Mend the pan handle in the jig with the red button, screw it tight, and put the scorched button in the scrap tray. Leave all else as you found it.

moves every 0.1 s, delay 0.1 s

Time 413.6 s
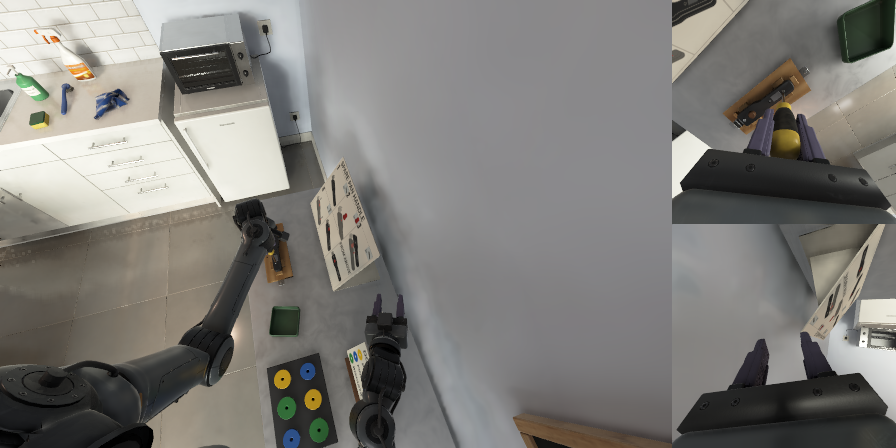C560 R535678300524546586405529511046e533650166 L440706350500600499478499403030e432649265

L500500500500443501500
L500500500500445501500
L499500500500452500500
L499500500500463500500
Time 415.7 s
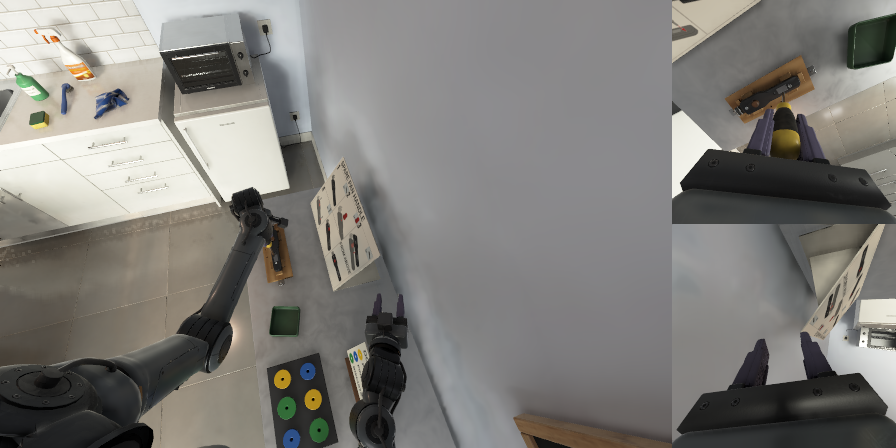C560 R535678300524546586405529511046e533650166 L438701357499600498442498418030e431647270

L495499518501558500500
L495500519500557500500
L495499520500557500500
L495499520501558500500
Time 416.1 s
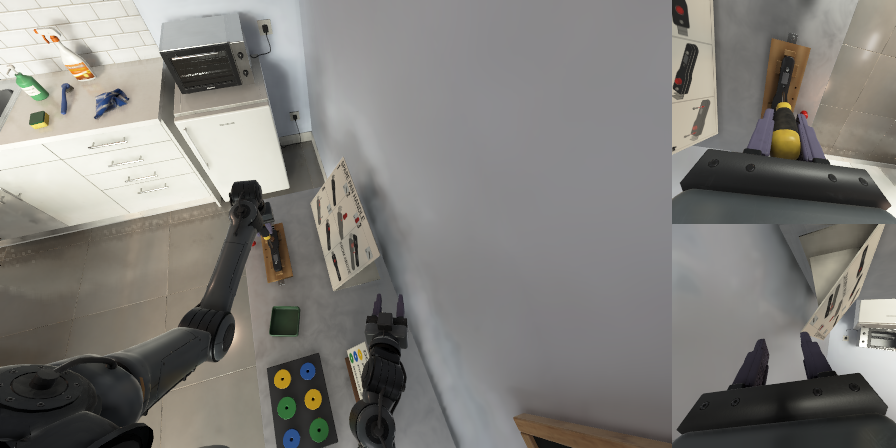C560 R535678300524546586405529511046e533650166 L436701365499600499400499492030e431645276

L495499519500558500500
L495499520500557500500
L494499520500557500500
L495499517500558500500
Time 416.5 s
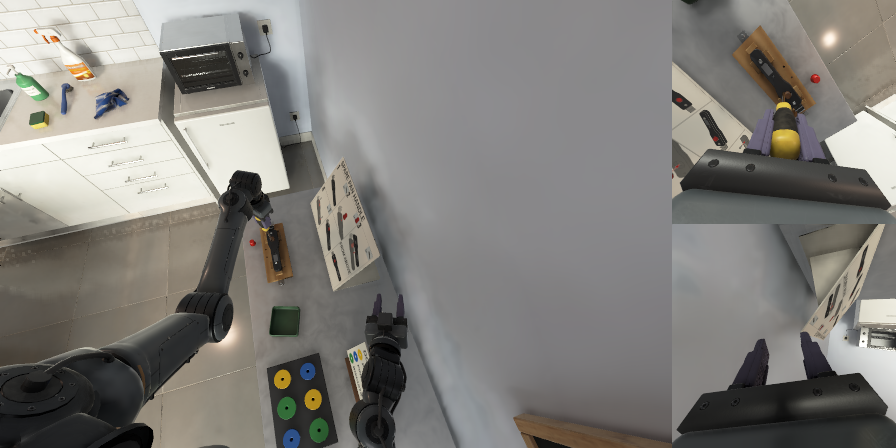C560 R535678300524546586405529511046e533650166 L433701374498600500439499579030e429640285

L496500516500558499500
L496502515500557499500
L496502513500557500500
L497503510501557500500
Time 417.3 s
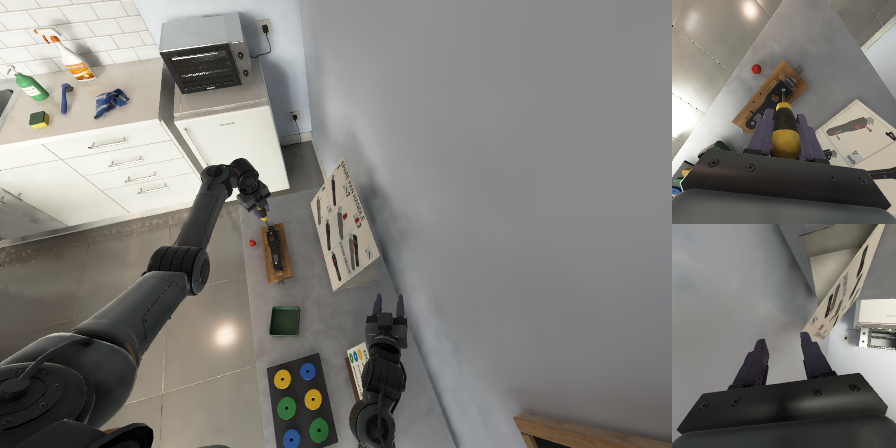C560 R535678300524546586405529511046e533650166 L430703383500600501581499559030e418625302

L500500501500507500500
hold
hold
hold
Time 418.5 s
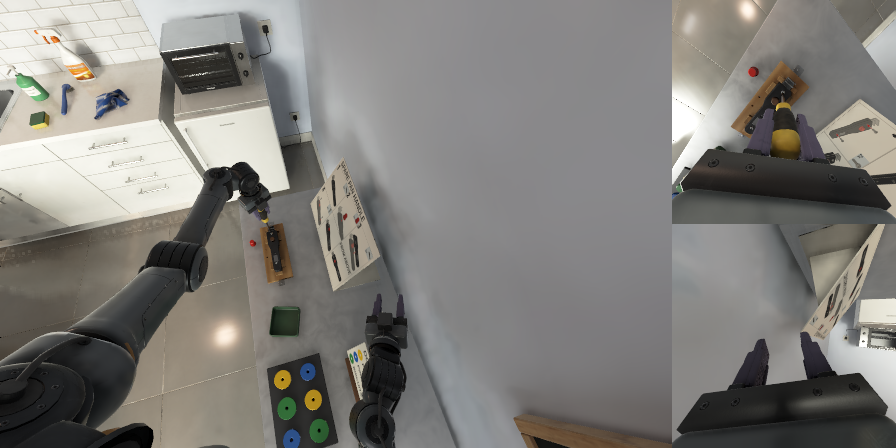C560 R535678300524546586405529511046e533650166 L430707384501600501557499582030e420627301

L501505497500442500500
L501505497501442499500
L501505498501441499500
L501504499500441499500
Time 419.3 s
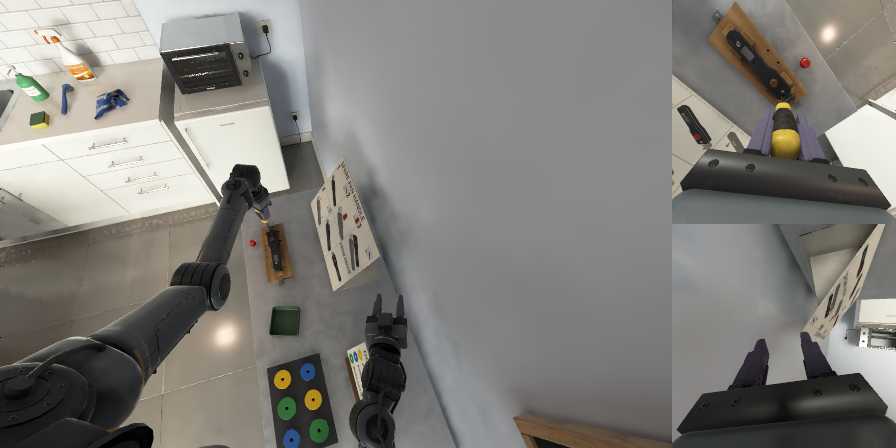C560 R535678300524546586405529511046e533650166 L430707383499600499405499530030e430633295

L501503500501442501500
L500503499501442501500
L500503499501441501500
L499503499500441500500
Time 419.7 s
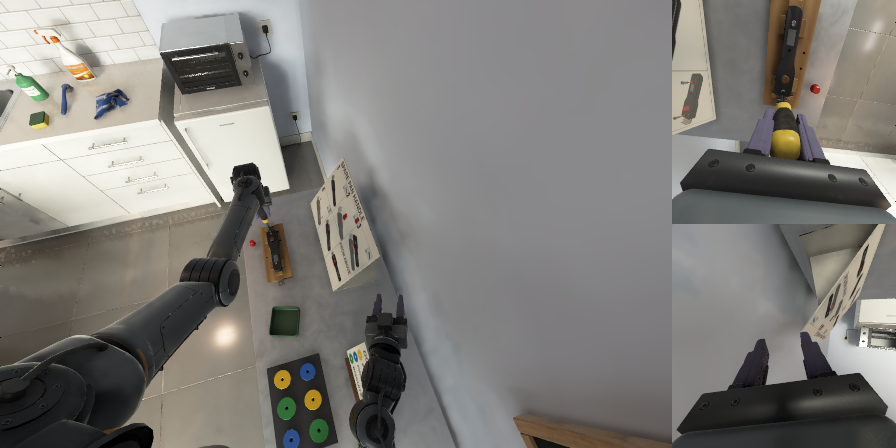C560 R535678300524546586405529511046e533650166 L430707383499600499416498446030e435631297

L499503499500441500500
L499503499500441500500
L500503499500442500500
L500503498500442500500
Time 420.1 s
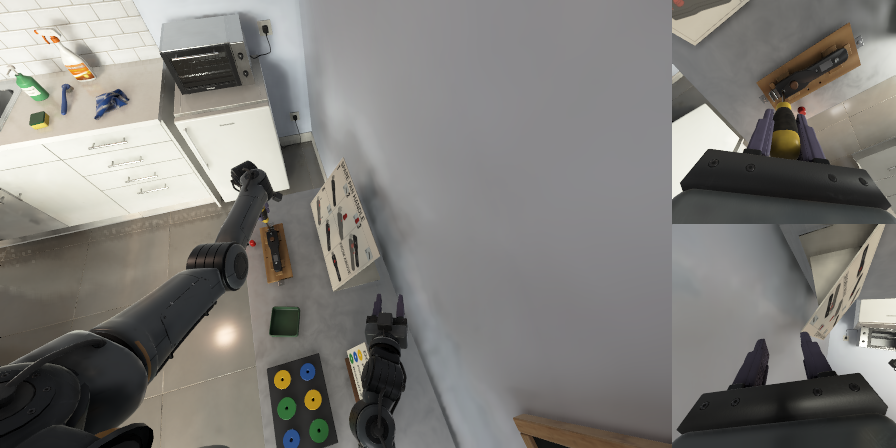C560 R535678300524546586405529511046e533650166 L430707384500600498487498401030e440623304

L500503498501441500500
L500503498501443500500
L501503499500451500500
L501503499500462500500
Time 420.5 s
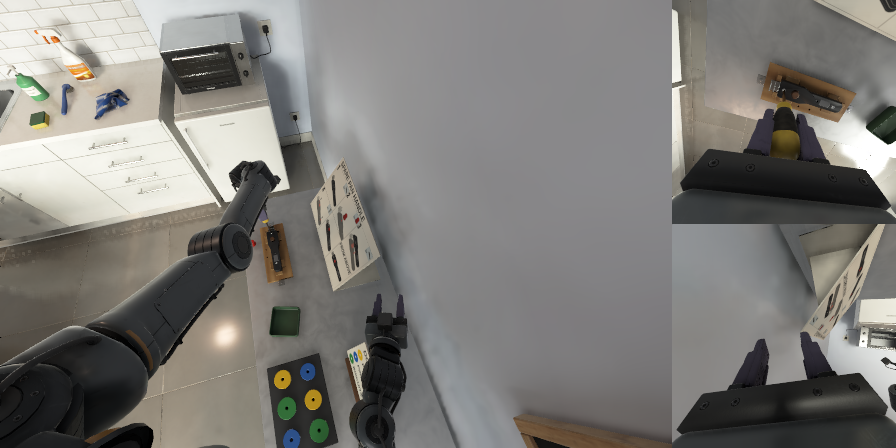C560 R535678300524546586405529511046e533650166 L430707383501600498560498420030e442616309

L501503499501479500500
L501503499501493499500
hold
hold
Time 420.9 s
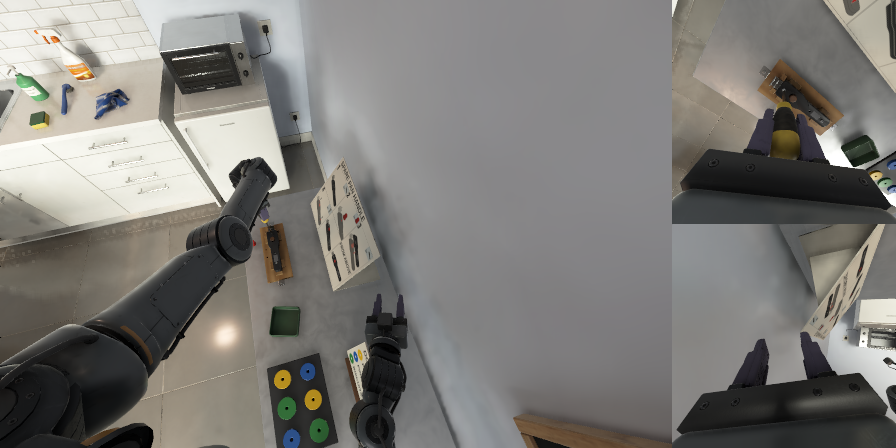C560 R535678300524546586405529511046e533650166 L430707383501600499569498428030e442615310

L501498500500500501500
L501494499500502501500
L500493500499514501500
L500497501499529500500
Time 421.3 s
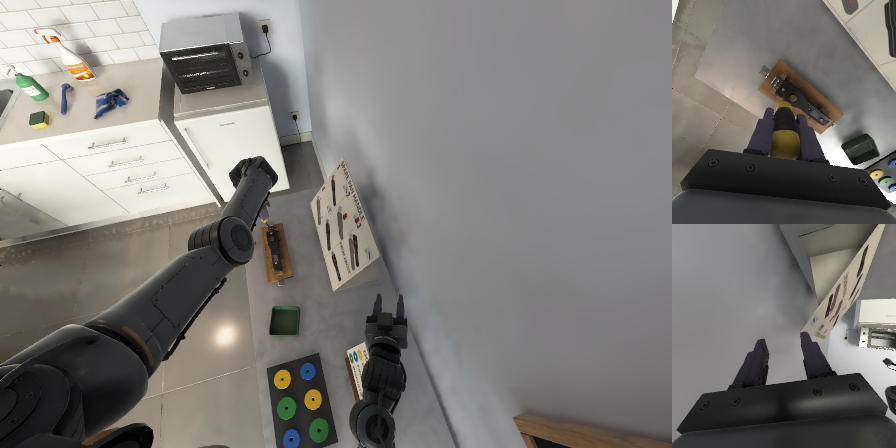C560 R535678300524546586405529511046e533650166 L430705383499600498558499418030e443616310

L500499501500543500500
L500500500501553500500
L500501500500557500500
L500500500500558500500
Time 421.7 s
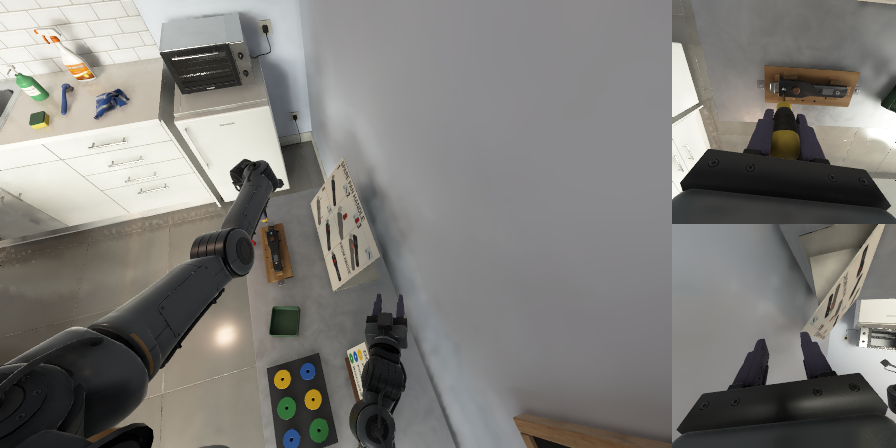C560 R535678300524546586405529511046e533650166 L430705383498600499482499402030e442622305

L500499501500557500500
L501500500500557500500
L500500500500557499500
L500500500500557499500
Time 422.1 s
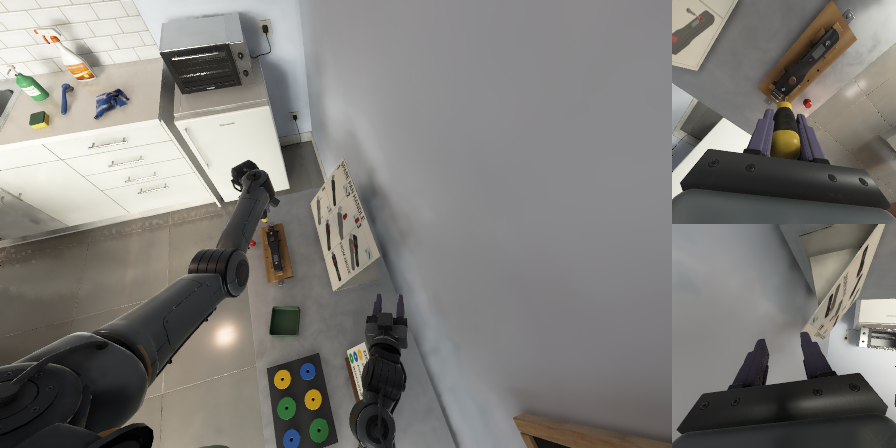C560 R535678300524546586405529511046e533650166 L430705383498600500413499451030e438629298

L499500500500558500500
L499500500501558500500
L500500500500557499500
L500500500500557500500
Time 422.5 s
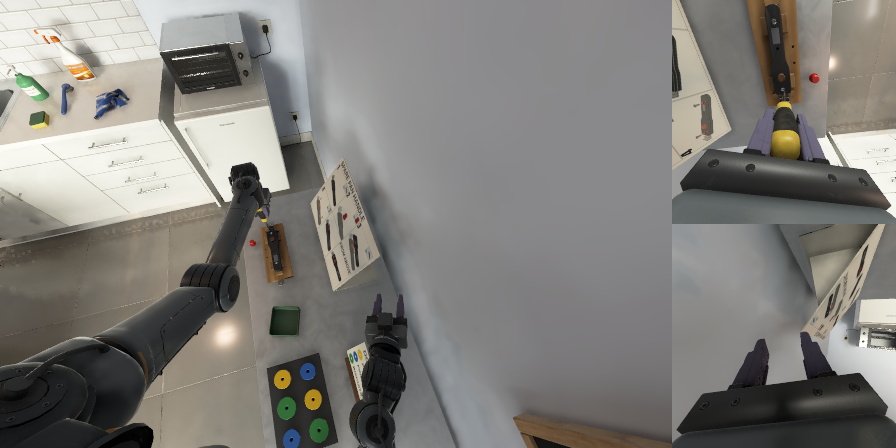C560 R535678300524546586405529511046e533650166 L430705383499600501407499536030e433634293

L500500500500557500500
L500500500500557499500
L500500500500557499500
L500499500500557500500
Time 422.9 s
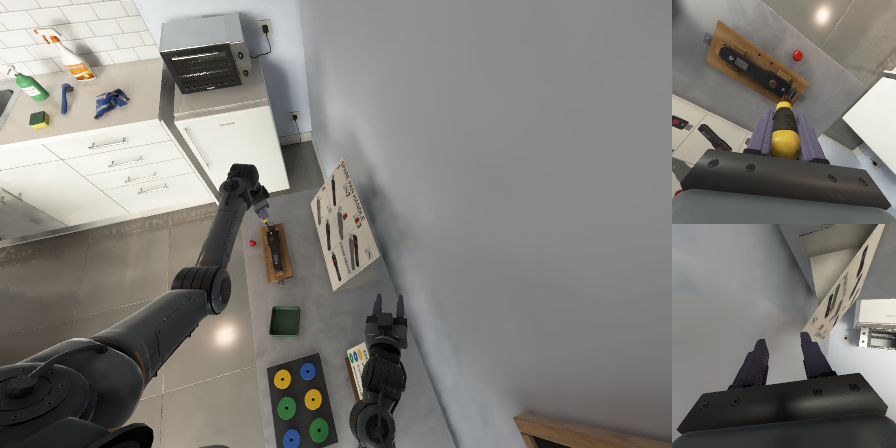C560 R535678300524546586405529511046e533650166 L430705383501600502468499595030e428634293

L500500500500557500500
L501500500500557499500
L500499501500558499500
L500499500500556500500
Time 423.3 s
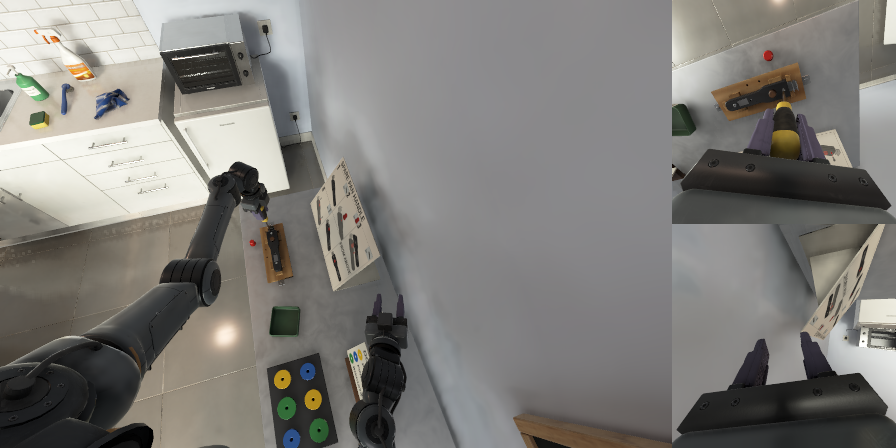C560 R535678300524546586405529511046e533650166 L430705383502600500552499585030e423630298

L500499500500548500500
L500501500500536499500
L500504500500520499500
L500507500500504500500
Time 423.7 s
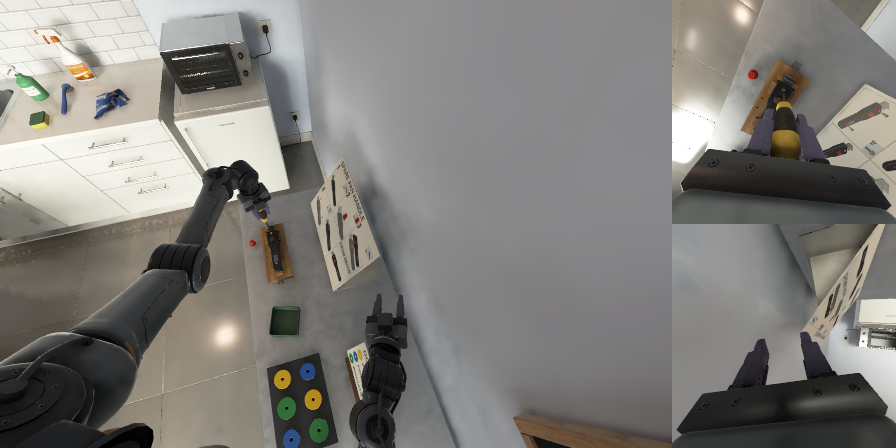C560 R535678300524546586405529511046e533650166 L430706383502600499584499554030e419625302

L500506500500486500500
L500502500500470500500
L501501500500456500500e509516486
L501501500500446500500
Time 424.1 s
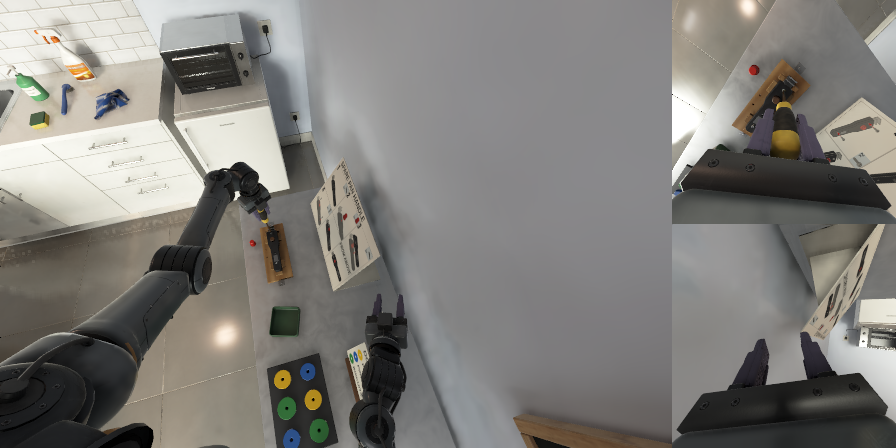C560 R535678300524546586405529511046e533650166 L430707383502600500557499582030e422628299

L500501500500442500500
L500501500500441500500
L500501499500441500500
L500501499501441500500
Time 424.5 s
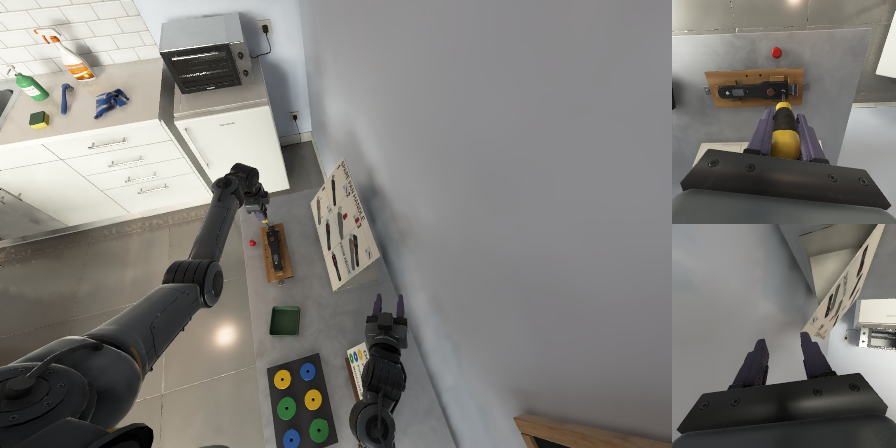C560 R535678300524546586405529511046e533650166 L430706383500600501473499596030e427633295

L500501500501441499500
L500501500500441499500
L501501501500441500500
L501501501501441500500
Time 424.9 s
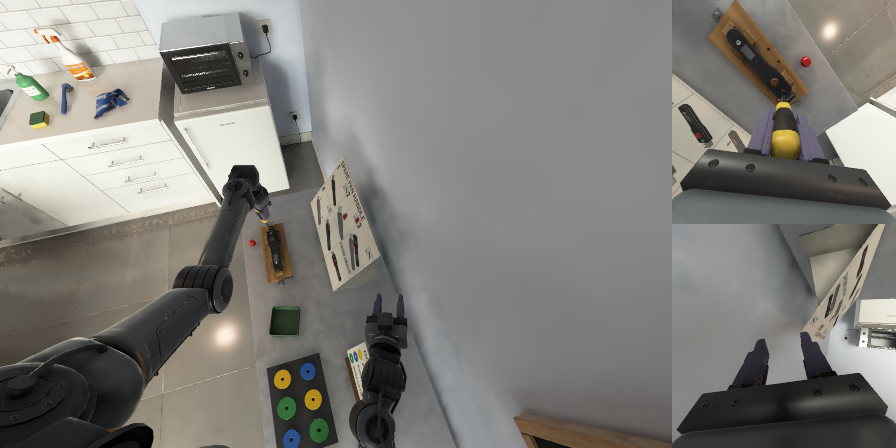C560 R535678300524546586405529511046e533650166 L430706383499600501405499530030e431634294

L500501500501442500500e515493506
L499501500501442500500
L500501500500441501500
L499501500500441500500
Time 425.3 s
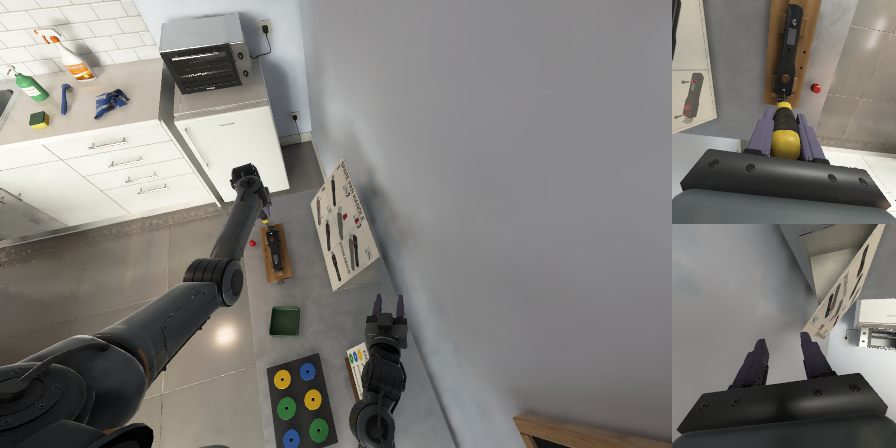C560 R535678300524546586405529511046e533650166 L431707383498600500416498446030e437630298

L499501500500442500500
L499501500500442500500
L499501499500442500500
L500501499500443500500
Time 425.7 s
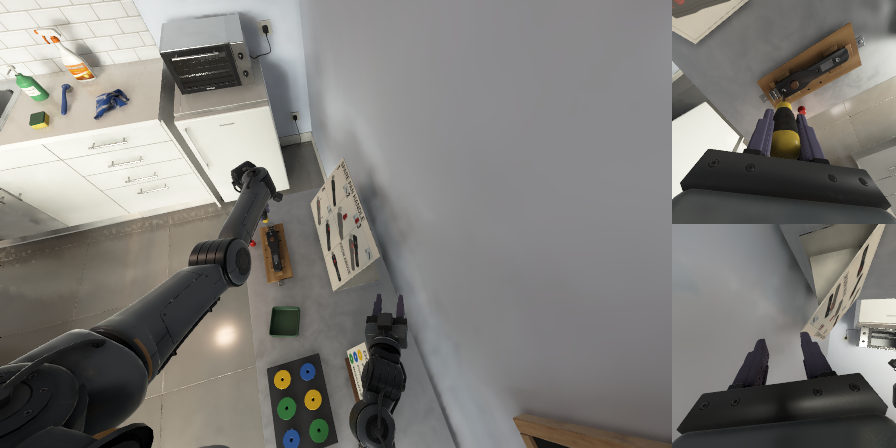C560 R535678300524546586405529511046e533650166 L430707383500600499489499401030e441622305

L500501499500443500500
L501501499500444500500
L500501499500452500500
L501501499500464500500
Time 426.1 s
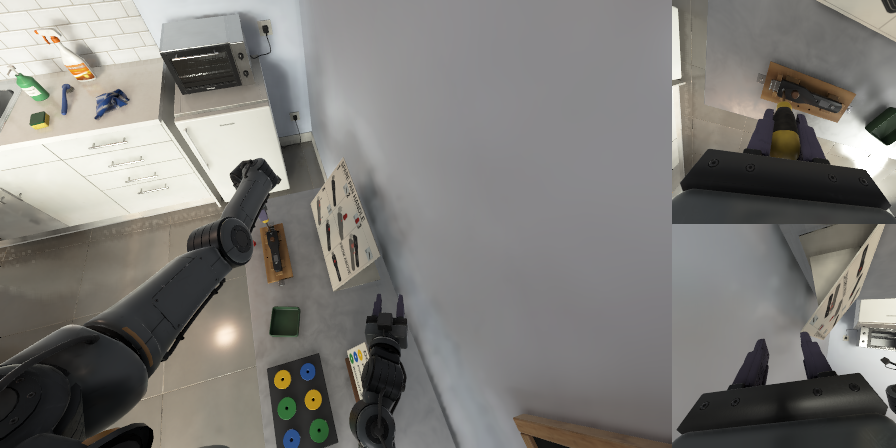C560 R535678300524546586405529511046e533650166 L430707383500600498561499421030e442615311

L500501500500480500500
L500501500500493500500
hold
hold
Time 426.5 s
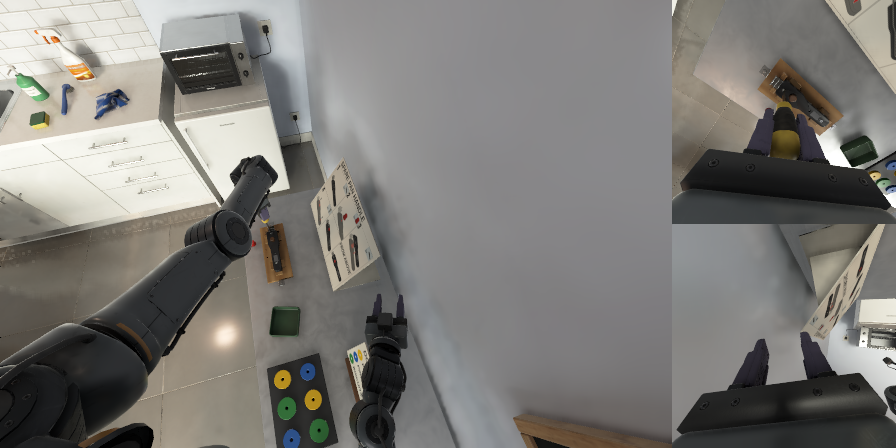C560 R535678300524546586405529511046e533650166 L430707383500600498571499429030e442613312

L500497500
L500493500499504500500
L500493500499516500500
L499496502500530500500
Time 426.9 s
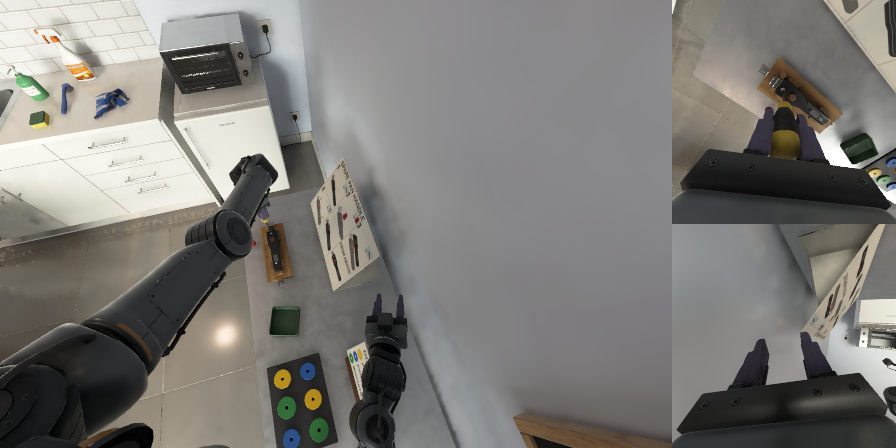C560 R535678301524546586405529511046e533650166 L430705383500600498558498418030e443613311

L500500500500543500500e502514490
L500500500500553500500
L501500500500557500500
L500500501501557500500
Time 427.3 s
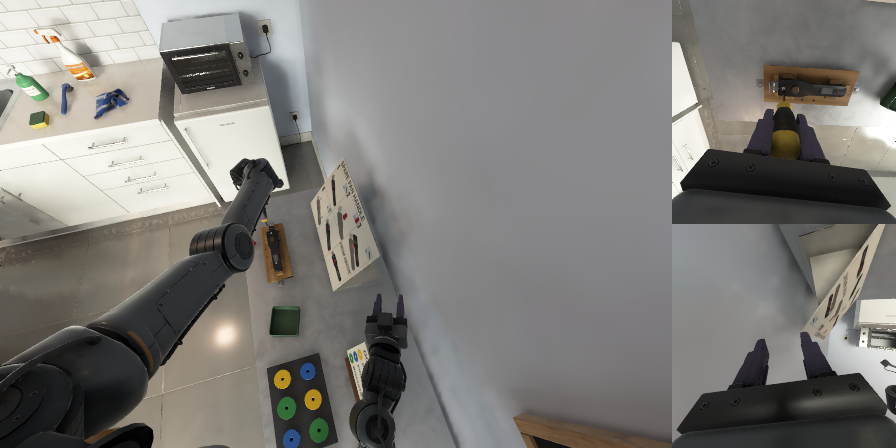C560 R535678300524546586405529511046e533650166 L430704383498600498493498400030e443620307

L500500501500557500500
L500500500500558500500
L500500501500558499500
L500501500500557499500
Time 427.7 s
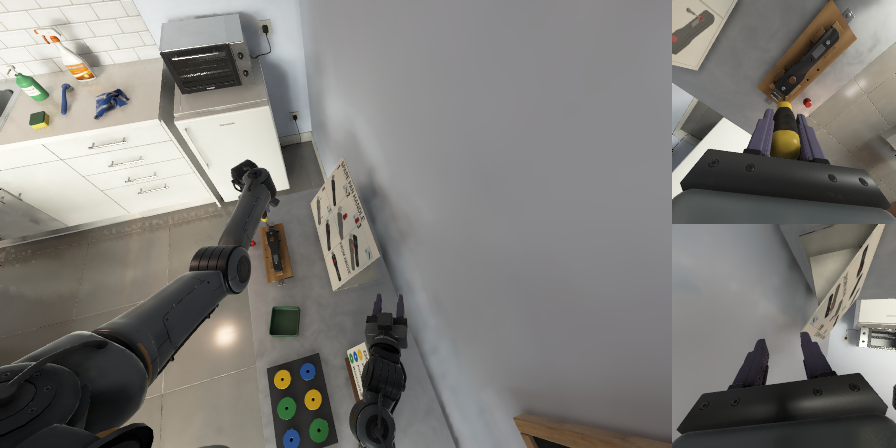C560 R535678300524546586405529511046e533650166 L430705383498600501413499451030e439628299

L500500500500557500500
L500499500500557500500
L500500500500557500500
L499500500501557499500
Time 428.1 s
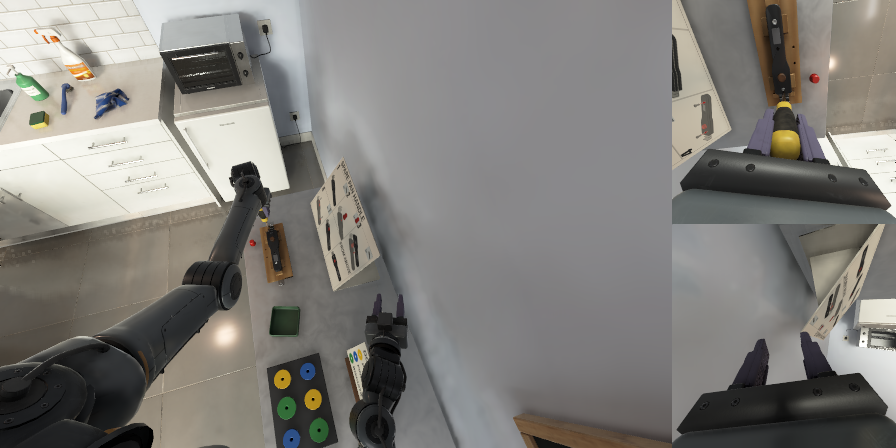C560 R535678300524546586405529511046e533650166 L430705383499600502407498536030e434634294

L500500500500558499500
L500500500500557500500
L500499500500557500500
L500500499500558499500
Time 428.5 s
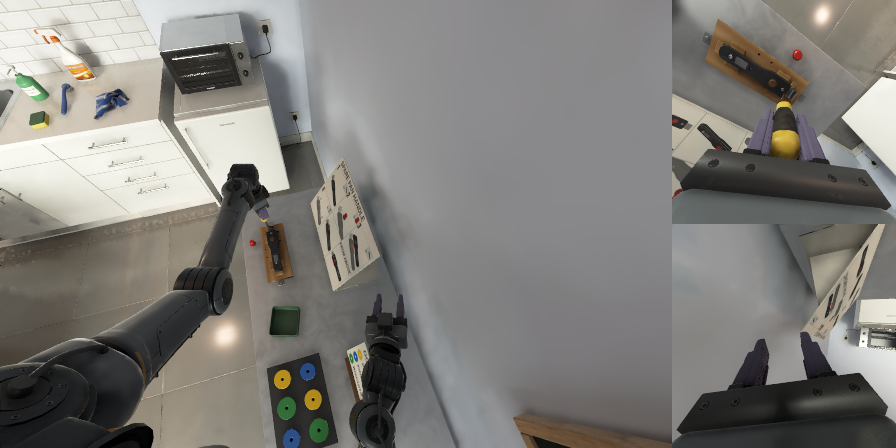C560 R535678300524546586405529511046e533650166 L430705383500600502458498591030e429635293

L500500500500557499500
L500499501500557499500
L500499500500558500500
L500500500500556500500
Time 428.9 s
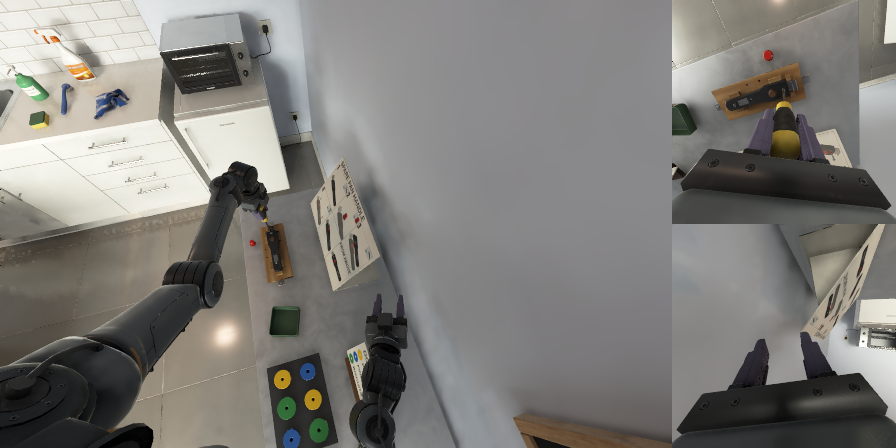C560 R535678300524546586405529511046e533650166 L430705383502600500552499585030e424631296

L500500500500547499500
L500500500500536499500
L500504500500521500500
L500507500500504500500
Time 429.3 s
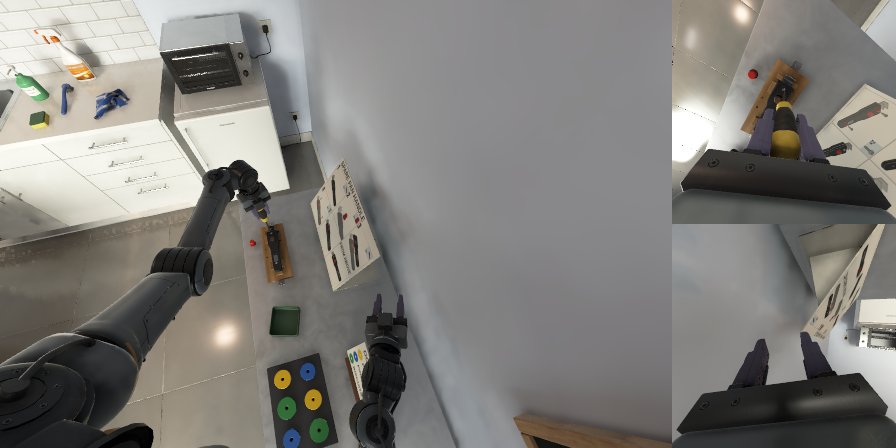C560 R535678300524546586405529511046e533650166 L430706383502600499584499554030e420627301

L501505500500486500500
L500502500500470500500e508511490
L500501500500456500500
L500501500500447500500
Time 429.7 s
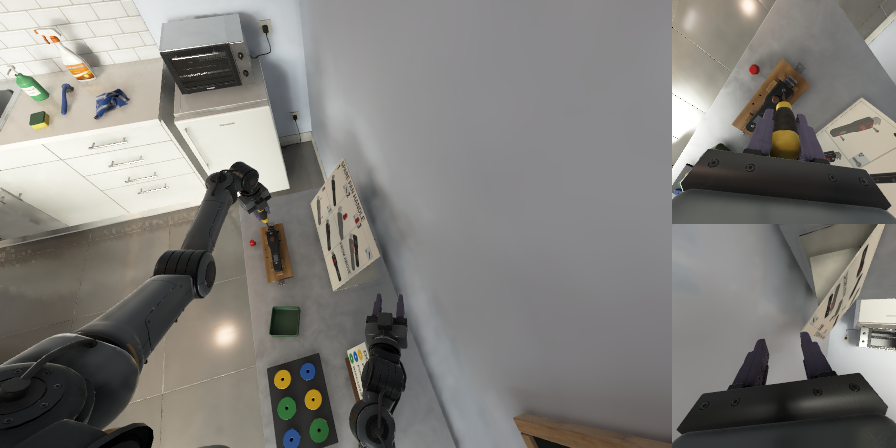C560 R535678300524546586405529511046e533650166 L430707383502600500556499583030e423630298

L500501500500443500500
L500501500500442500500
L500501500500442500500
L500501500500441500500
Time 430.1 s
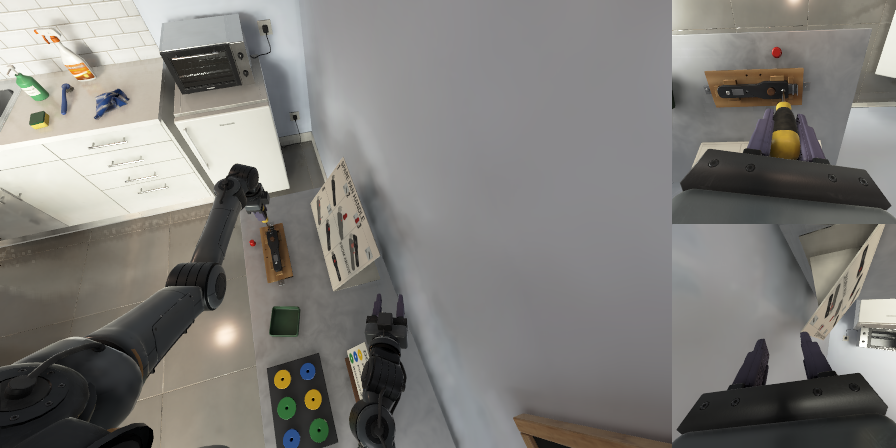C560 R535678300524546586405529511046e533650166 L430707383501600501473499596030e428634294

L501501500501442500500
L501501500501443500500
L500501501501442499500
L500501501501442500500
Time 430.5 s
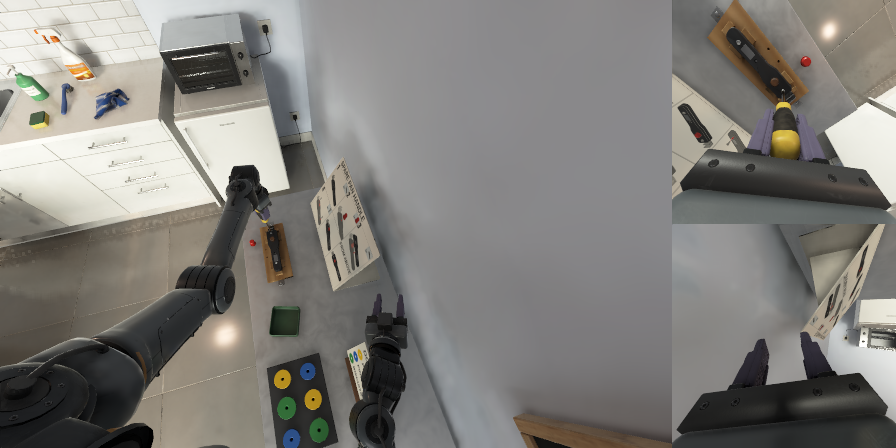C560 R535678300524546586405529511046e533650166 L430706383499600501405499530030e433634294

L500501501501442500500
L500501501500442500500e515487513
L499501501500442500500
L499501500500442501500
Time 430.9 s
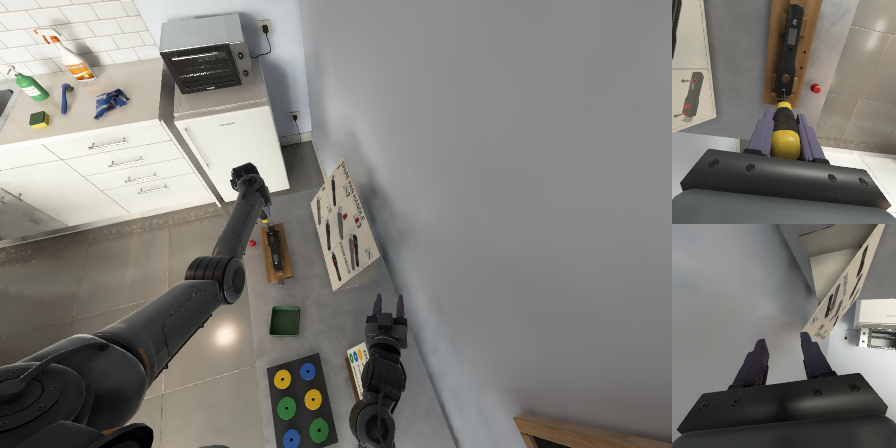C560 R535678300524546586405529511046e533650166 L430706383499600500411499455030e438629299

L499501500500442501500
L499501500500442500500
L499501499500443500500
L500501499500443500500
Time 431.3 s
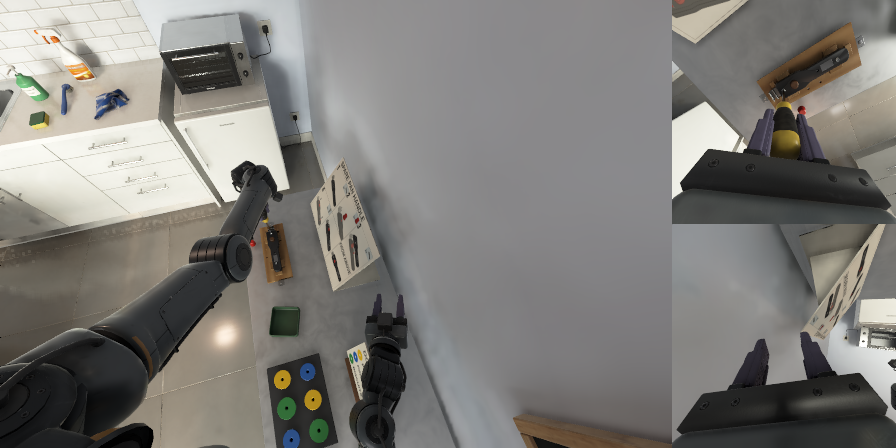C560 R535678300524546586405529511046e533650166 L430707383499600499477498403030e442620306

L500501499500442501500
L500501499500444500500
L500501499500453500500
L500501499500464500500
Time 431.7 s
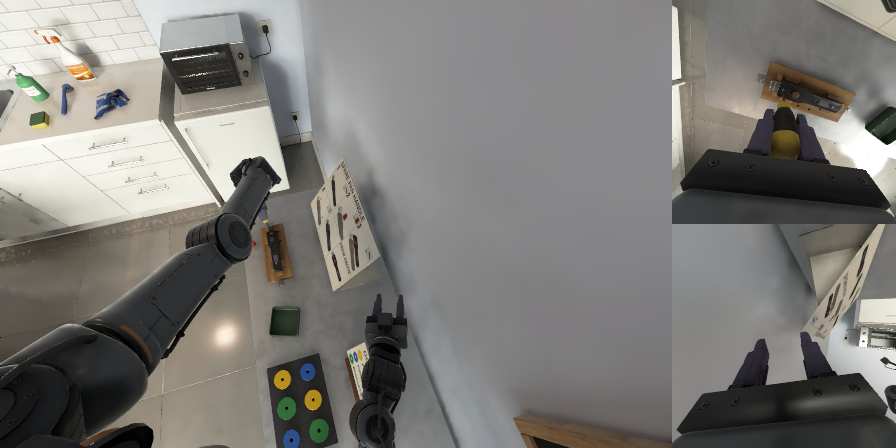C560 R535678300524546586405529511046e533650166 L430707383500600498555499417030e442613311

L500501499500479500500
hold
L500501500
hold
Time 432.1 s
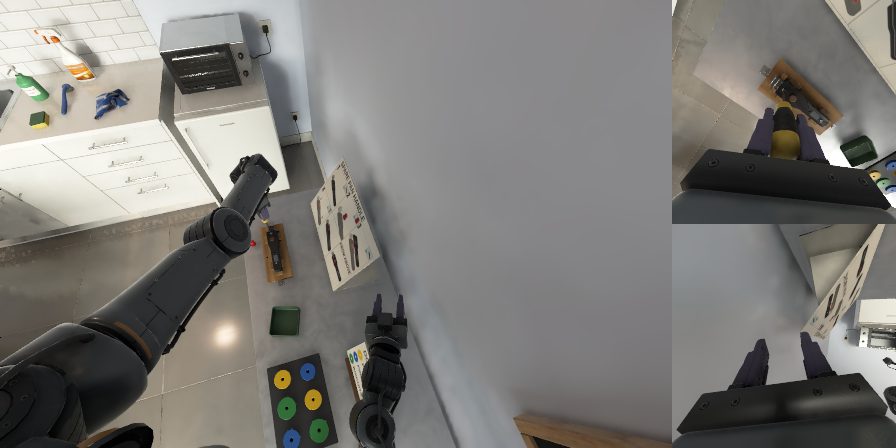C560 R535678300524546586405529511046e533650166 L430706383500600498570499429030e442612312

hold
L500496500
L500493500499503500500
L500494501499515500500
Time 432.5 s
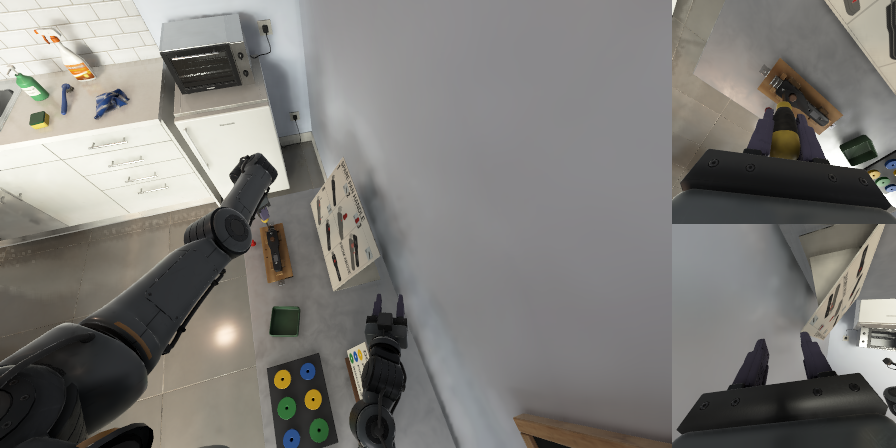C560 R535678300524546586405529511046e533650166 L430705383500600497567498426030e442612313

L499496501500530500500
L499499500501544500500
L500500500500553500500
L500500501500557500500
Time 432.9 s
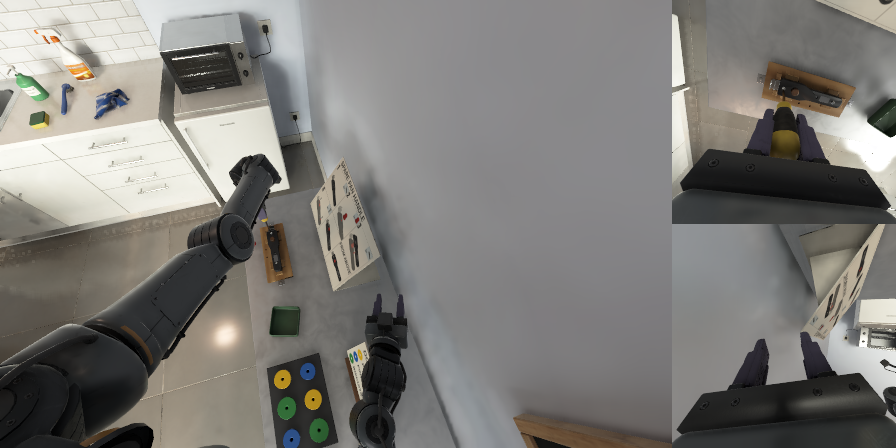C560 R535678300524546586405529511046e533650166 L430704383498600498515498401030e443616310

L500500501500558500500e498522483
L501501500500558500500
L501500500500558500500
L500499501500557499500
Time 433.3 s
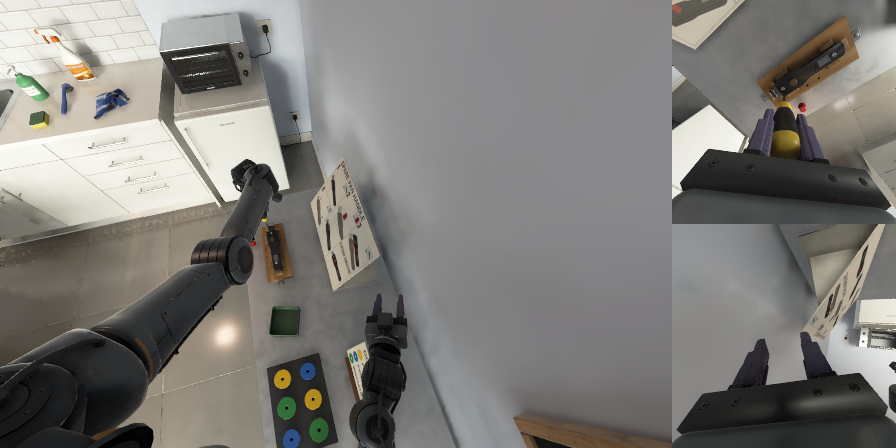C560 R535678300524546586405529511046e533650166 L430704383497600500433498426030e441625302

L499500500500557499500
L500501500500557500500
L501500500501557500500
L500499500501558499500
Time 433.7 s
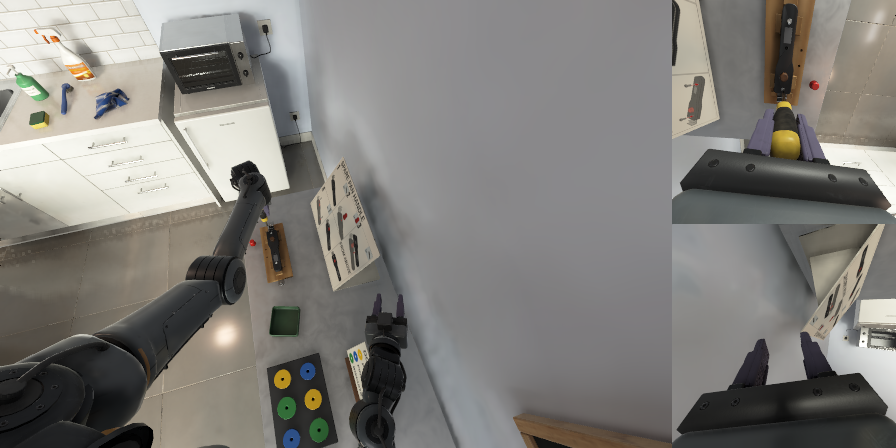C560 R535678300524546586405529511046e533650166 L431704383499600502401498515030e436632295

L499500500500557499500
L499500501500557500500
L500499500500557500500
L500500499500557500500
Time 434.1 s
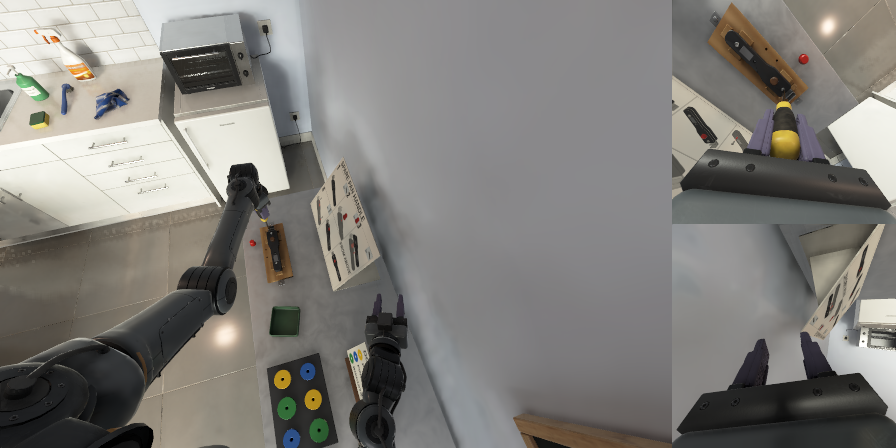C560 R535678300524546586405529511046e533650166 L430704383500600502448498585030e431635293

L500500500500557499500
L501500500500557499500
L500499501500558499500
L500499500500558500500e491493508
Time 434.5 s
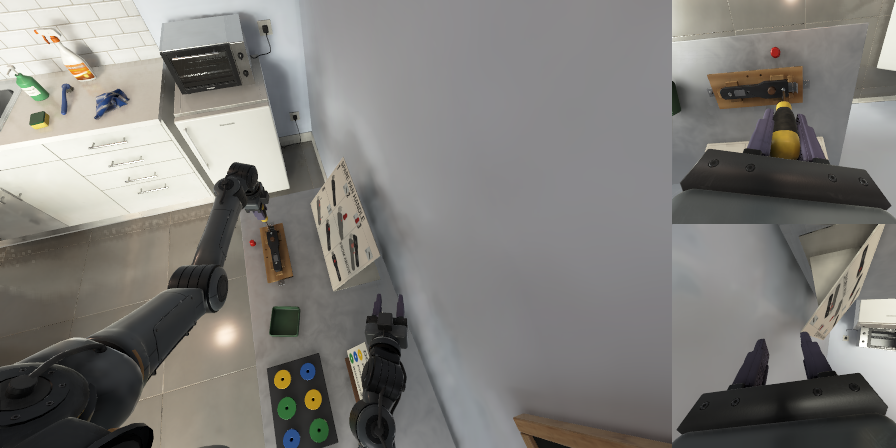C560 R535678300524546586405529511046e533650166 L430705383502600501522499598030e426633295

L500499500500556500500
L501500499500547499500
L499500501500536499500
L500504500500520500500
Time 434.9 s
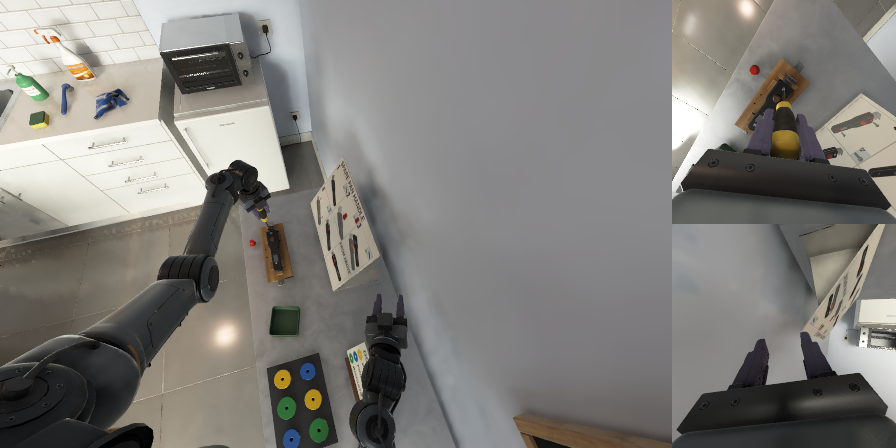C560 R535678300524546586405529511046e533650166 L430705383502600499581499559030e422629299

L500507500500504500500
L501506500500486500500
L500502501500471500500
L500501500500456500500
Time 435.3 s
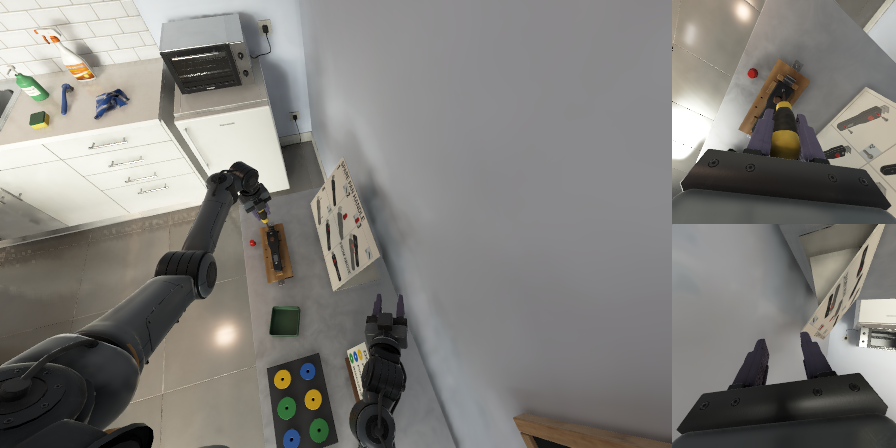C560 R535678300524546586405529511046e533650166 L430706383502600499570499571030e423630298

L500501500501446500500
L500501500501443500500
L500501500500442500500
L500501500500442500500
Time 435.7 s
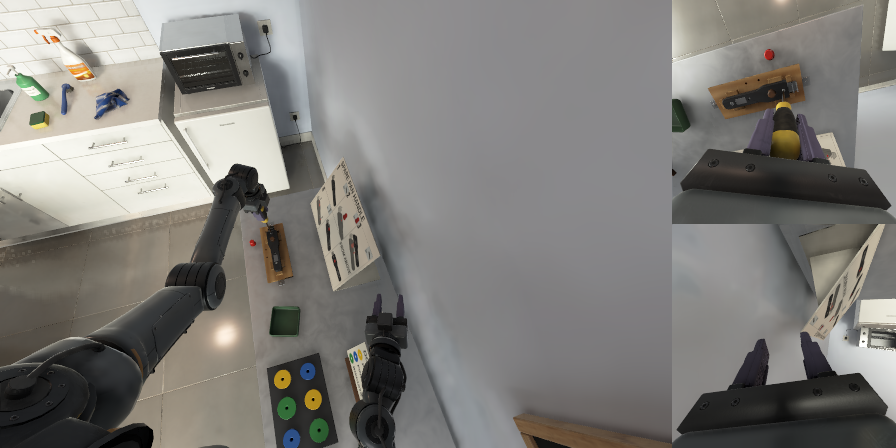C560 R535678300524546586405529511046e533650166 L430706383501600501494499600030e428634294

L501501500500442500500
L501501500500442499500
L501501500501442499500
L500501500501443500500e515495506
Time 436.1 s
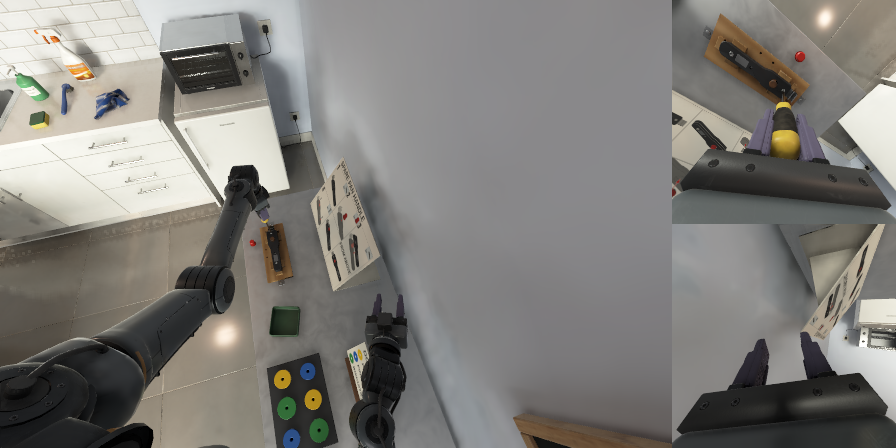C560 R535678300524546586405529511046e533650166 L430706383500600502413499550030e432634293

L500501501500443500500
L500501501500442500500
L500501501500442501500
L499501500500443501500
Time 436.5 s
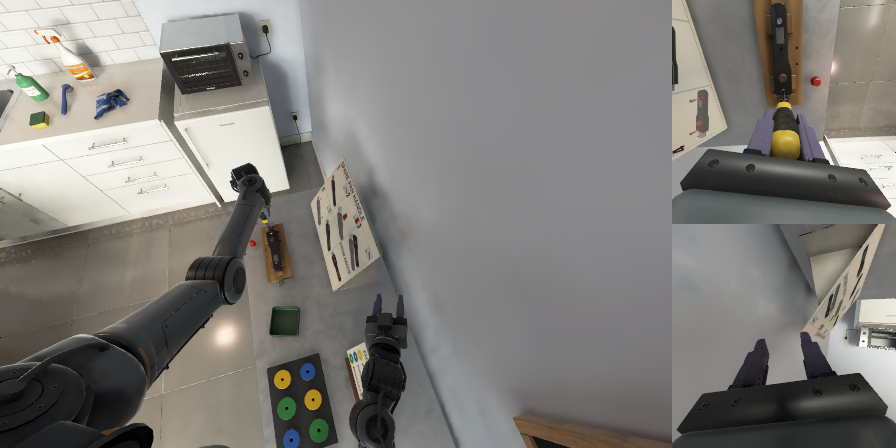C560 R535678300524546586405529511046e533650166 L430707383498600501403499476030e439629299

L499500500500442500500
L499500500500442500500
L499500500500443501500
L499500499500443500500
